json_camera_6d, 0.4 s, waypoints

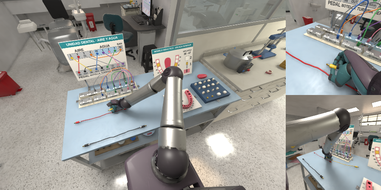R -254 122 922, -41 72 56, -44 -69 57, 3, tips 18 33 107, 18 60 108, 6 43 74, -10 40 66, -21 39 59. Base. Camera 1604, 0 -64 -77
{"arm": {"position": [-0.254, 0.122, 0.922], "rotation": [-0.802, 0.009, -0.597, -0.435, -0.693, 0.574], "gripper": 0.003, "thumb": [0.018, 0.033, 0.107], "index": [0.018, 0.060, 0.108], "middle": [0.006, 0.043, 0.074], "ring": [-0.010, 0.040, 0.066], "little": [-0.021, 0.039, 0.059]}, "base": [0.000, 0.000, 0.000]}

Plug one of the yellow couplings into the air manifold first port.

{"arm": {"position": [-0.254, 0.124, 0.924], "rotation": [-0.802, 0.008, -0.597, -0.435, -0.693, 0.575], "gripper": 0.000, "thumb": [0.019, 0.043, 0.102], "index": [0.020, 0.050, 0.103], "middle": [0.006, 0.043, 0.071], "ring": [-0.010, 0.040, 0.063], "little": [-0.020, 0.039, 0.056]}, "base": [0.000, 0.000, 0.000]}
